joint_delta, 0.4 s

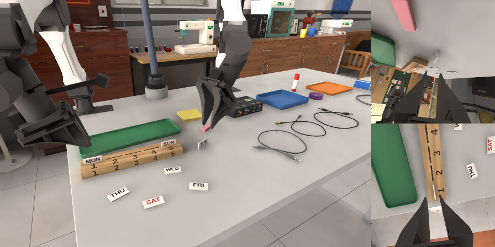R joints -11 28 82 73 76 74, 441 -289 861, 0 25 -97, 100 7 2, 25. L joints 29 22 99 20 63 -27, 448 19 845, 27 -66 -70, 91 41 -4, 25. Camera 909 -250 1109, -82 35 -45, 40 92 0

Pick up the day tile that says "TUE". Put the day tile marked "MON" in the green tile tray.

R496501507492497534500 L500498503496499500500
